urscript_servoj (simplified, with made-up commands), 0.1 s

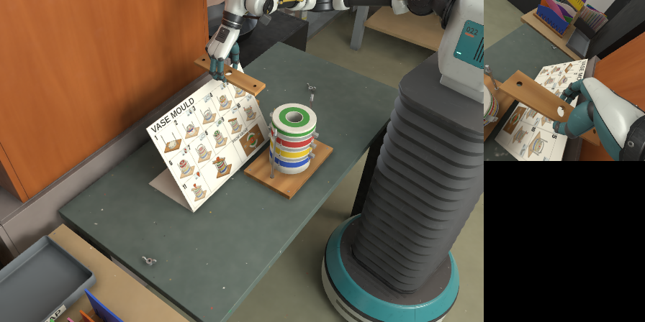R joints 16 71 97 73 -78 1, 445 -530 319, -13 -1 -99, 99 10 -13, 43, tips 15 15 124, 24 73 125, 6 73 125, -10 43 56, -22 41 51. Torso joints 444. Base. Camera 1218 333 1148, -48 -50 -72, -72 69 0
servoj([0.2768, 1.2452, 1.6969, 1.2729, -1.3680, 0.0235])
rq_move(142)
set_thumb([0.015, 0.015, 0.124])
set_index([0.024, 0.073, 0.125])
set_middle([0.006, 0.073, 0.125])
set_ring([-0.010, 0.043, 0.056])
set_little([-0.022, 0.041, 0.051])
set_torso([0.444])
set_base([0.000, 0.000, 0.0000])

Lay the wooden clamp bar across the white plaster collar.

servoj([0.2915, 1.2230, 1.7368, 1.4106, -1.4048, -0.2154])
rq_move(181)
set_thumb([0.017, 0.037, 0.120])
set_index([0.023, 0.062, 0.123])
set_middle([0.005, 0.063, 0.122])
set_ring([-0.010, 0.042, 0.056])
set_little([-0.021, 0.041, 0.051])
set_base([0.000, 0.000, 0.0002])
